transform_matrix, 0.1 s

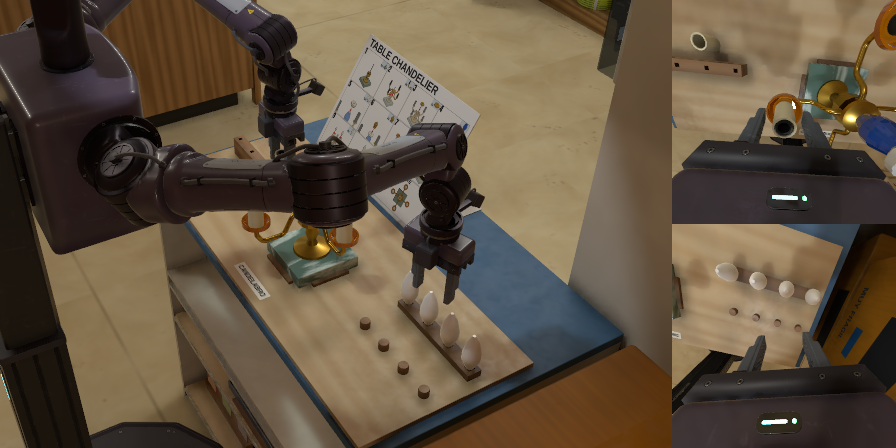R 506 -367 1007, 0 1 -100, 35 -94 -1, 52. L 473 123 984, 0 0 -100, 1 -100 0, 52. Base. Camera -199 -1228 2022, 40 67 -62, 86 -50 1
right matrix: 0.937 0.350 -0.003 0.506 0.350 -0.937 0.007 -0.367 0.000 -0.008 -1.000 1.007; gripper: 0.052
left matrix: 1.000 0.013 -0.001 0.473 0.013 -1.000 0.001 0.123 -0.001 -0.001 -1.000 0.984; gripper: 0.052
base: 0.000 0.000 0.000

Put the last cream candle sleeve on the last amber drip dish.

right matrix: 0.937 0.349 -0.003 0.507 0.349 -0.937 0.006 -0.367 0.000 -0.006 -1.000 1.006
left matrix: 1.000 0.013 -0.001 0.473 0.013 -1.000 0.000 0.122 -0.001 0.000 -1.000 1.006
